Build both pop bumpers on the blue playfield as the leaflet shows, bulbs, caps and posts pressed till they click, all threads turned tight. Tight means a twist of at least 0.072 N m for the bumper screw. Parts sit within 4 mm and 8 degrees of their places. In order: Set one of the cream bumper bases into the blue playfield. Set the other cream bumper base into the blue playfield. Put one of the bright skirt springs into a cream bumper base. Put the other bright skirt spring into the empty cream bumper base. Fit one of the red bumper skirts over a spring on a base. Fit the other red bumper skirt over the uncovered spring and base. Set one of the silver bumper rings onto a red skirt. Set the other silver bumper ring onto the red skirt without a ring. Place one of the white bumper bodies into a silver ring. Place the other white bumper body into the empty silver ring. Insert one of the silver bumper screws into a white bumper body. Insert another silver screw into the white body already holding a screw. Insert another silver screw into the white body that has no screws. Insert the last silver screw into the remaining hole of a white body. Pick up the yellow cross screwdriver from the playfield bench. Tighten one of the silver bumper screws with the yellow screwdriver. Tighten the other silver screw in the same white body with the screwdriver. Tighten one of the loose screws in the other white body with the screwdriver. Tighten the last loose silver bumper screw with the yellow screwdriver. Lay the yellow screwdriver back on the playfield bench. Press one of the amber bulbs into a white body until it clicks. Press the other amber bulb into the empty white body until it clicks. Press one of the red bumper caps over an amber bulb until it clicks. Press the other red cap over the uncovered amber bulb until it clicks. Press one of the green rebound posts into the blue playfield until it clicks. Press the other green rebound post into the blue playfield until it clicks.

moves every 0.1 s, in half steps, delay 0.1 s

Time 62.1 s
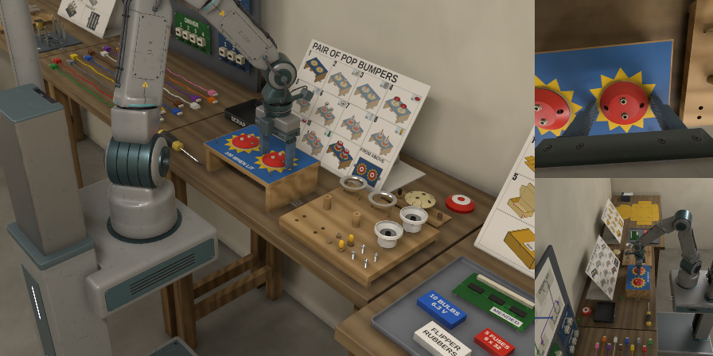C532 R508691579501600501566500425080e446572558

R501470498
R511466496
R527476489
R555488481499500502500
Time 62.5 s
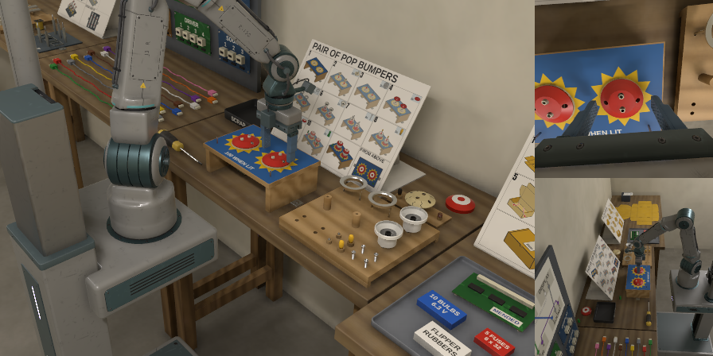C532 R510686578501600501566500425080e445571554

R581494472499500502496e540522549
R596498466
R602500463
R603500461498500499500
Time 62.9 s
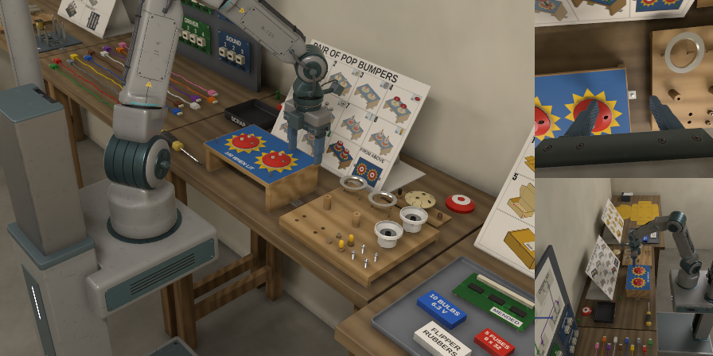C532 R528685572500600500566500425076e453575562

R605500463
R594510466
R580526470
R554536480
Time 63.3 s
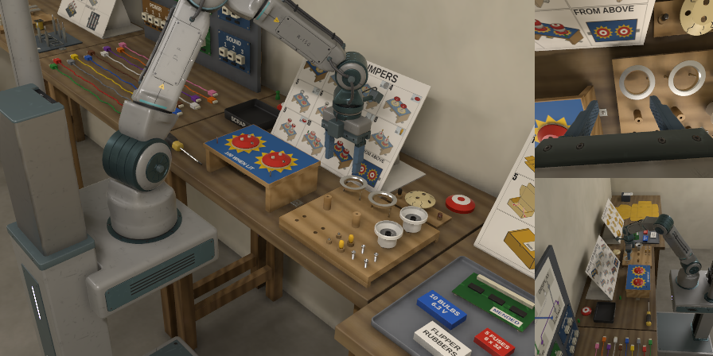C532 R549686564500600499566499425076e470583568

R525540492
R506530500e514516514
R500514500e504508511
hold
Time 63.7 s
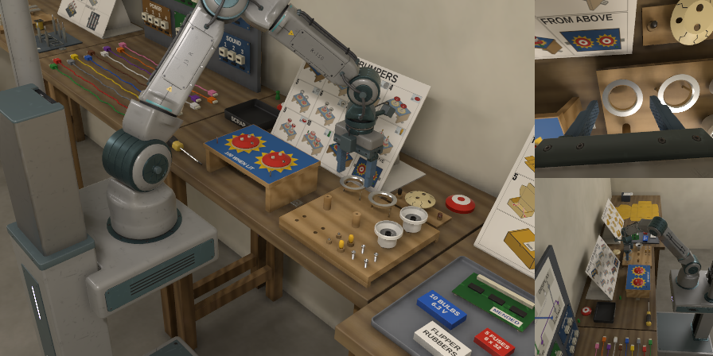C532 R554694562500600499566499425076e479589570

hold
hold
R500508503499500502500
R500516503497500503500
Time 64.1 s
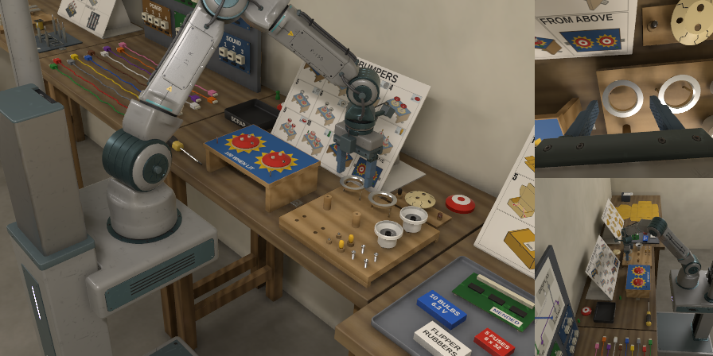C532 R554694562500600499566499425076e478589571

R500520503497500503500
R500516500
R500510500
hold
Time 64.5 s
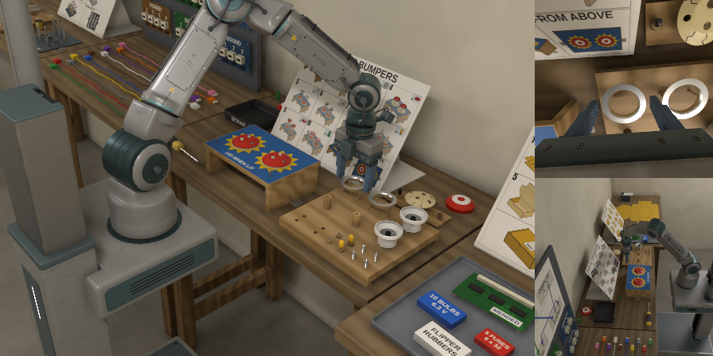C532 R554698562499600498566499425076e480592573

R500500500
R500498500500500500483
hold
R500500500
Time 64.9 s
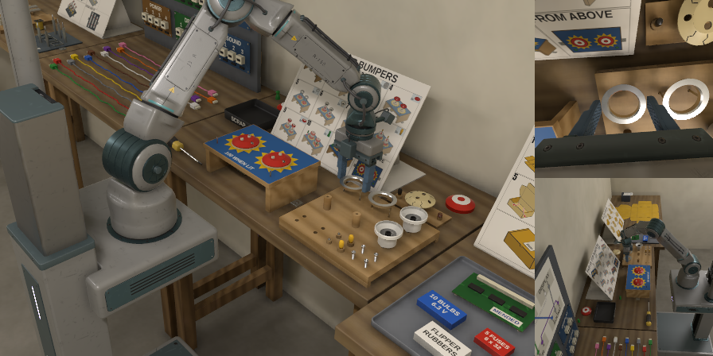C532 R554698562499600498566499425064e481592573

hold
R500498500
R500482500
R500462500
R497436500
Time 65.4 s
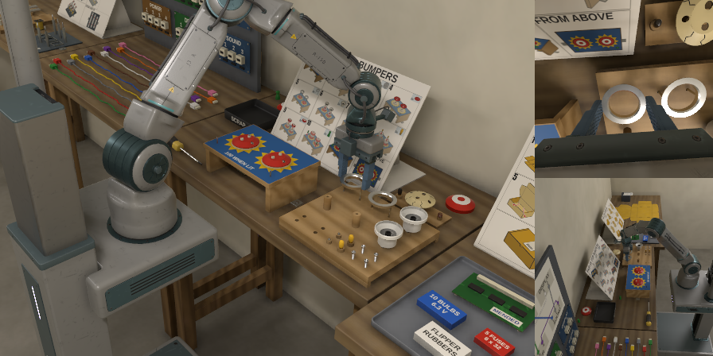C532 R554695562499600498566499425064e480591572

R493414502
R477404512
R459410523e436460480
R436434535e427460481
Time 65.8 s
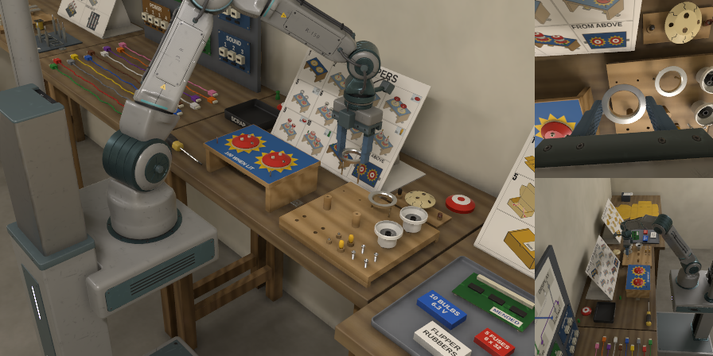C532 R551677564499600498566499425064e472584568

R419458547e421460475
R411480553500500500500e424464470
R407494555e430470465
R408500553502500501500e440474460
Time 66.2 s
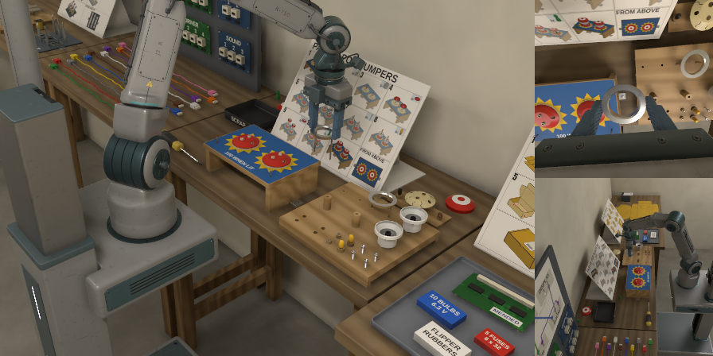C532 R533669575500600498566498425064e455576562

R408502553e446478455
R405502553500500500500e455480451
R405500553e464482449
R408500553501500498500e474486450
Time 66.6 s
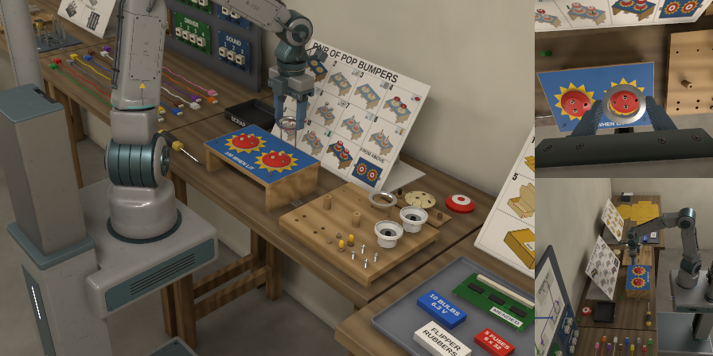C532 R515669585500600498566499425064e444571553

R411500553
R415500551
R424502543
R450508528
